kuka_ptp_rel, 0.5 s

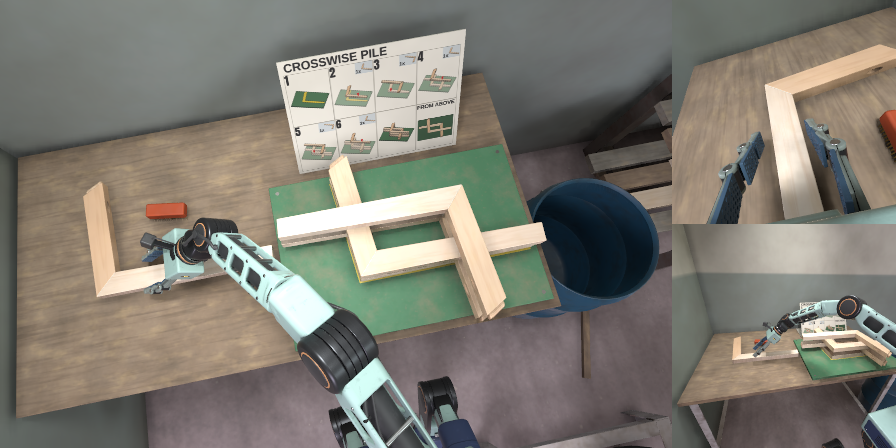R joints -17 65 18 58 -142 -42 -89, 634 485 50, 6 72 -69, 100 -8 0, 64. Torso joints 230. Base. Camera 343 104 1061, 28 -6 -96, -26 -97 -2

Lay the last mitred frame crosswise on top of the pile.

PTP_REL {A1 -0.38, A2 4.10, A3 0.44, A4 -2.20, A5 1.07, A6 1.39, A7 -1.78}
